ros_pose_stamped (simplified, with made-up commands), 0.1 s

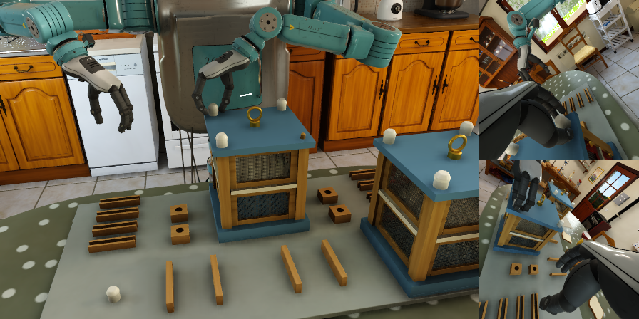R 445 -293 279, 0 0 -100, 64 77 0, 61, tips 15 9 125, 21 84 125, 4 84 125. L 369 -72 262, 4 -14 -99, -25 96 -15, 30, tips 15 -24 124, 21 -69 125, 4 -69 125. Base. Camera 1233 -149 591, -87 14 -48, 17 98 -3
right_pose: {position: {x: 0.4446, y: -0.2928, z: 0.2790}, orientation: {x: -0.342, y: -0.940, z: -0.002, w: 0.000}}
right_gripper: {position: 0.0606}
right_thumb: {thumb_x: 0.0150, thumb_y: 0.0087, thumb_z: 0.1246}
right_index: {index_x: 0.0214, index_y: 0.0844, index_z: 0.1255}
right_middle: {middle_x: 0.0039, middle_y: 0.0841, middle_z: 0.1253}
left_pose: {position: {x: 0.3690, y: -0.0722, z: 0.2621}, orientation: {x: -0.129, y: 0.989, z: -0.073, w: 0.011}}
left_gripper: {position: 0.0300}
left_thumb: {thumb_x: 0.0149, thumb_y: -0.0242, thumb_z: 0.1244}
left_index: {index_x: 0.0214, index_y: -0.0690, index_z: 0.1253}
left_middle: {middle_x: 0.0038, middle_y: -0.0692, middle_z: 0.1255}
base: {forward: 0.0000, left: 0.0000, turn_left: 0.000}

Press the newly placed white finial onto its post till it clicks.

right_pose: {position: {x: 0.4444, y: -0.2927, z: 0.2791}, orientation: {x: -0.342, y: -0.940, z: -0.002, w: 0.001}}
right_gripper: {position: 0.0612}
right_thumb: {thumb_x: 0.0152, thumb_y: 0.0088, thumb_z: 0.1245}
right_index: {index_x: 0.0213, index_y: 0.0846, index_z: 0.1255}
right_middle: {middle_x: 0.0039, middle_y: 0.0845, middle_z: 0.1253}
left_pose: {position: {x: 0.3690, y: -0.0722, z: 0.2636}, orientation: {x: -0.129, y: 0.989, z: -0.073, w: 0.012}}
left_thumb: {thumb_x: 0.0150, thumb_y: -0.0243, thumb_z: 0.1244}
left_index: {index_x: 0.0214, index_y: -0.0689, index_z: 0.1253}
left_middle: {middle_x: 0.0038, middle_y: -0.0694, middle_z: 0.1254}
